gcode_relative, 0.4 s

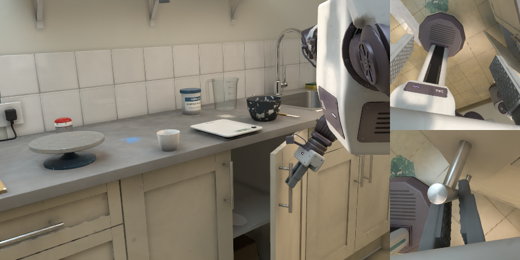R 159 -458 764, 56 13 -82, 23 -97 0, 12. L 444 -46 1321, 0 0 -100, 0 -100 0, 104. Camera 261 707 1230, 16 -96 -23, -99 -15 -5

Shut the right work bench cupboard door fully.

T1 G91 G1 X81.2 Y-38.0 Z0.2 A0.2 B-1.1 C-14.9 S0.0
T2 G91 G1 X-0.2 Y-0.3 Z0.0
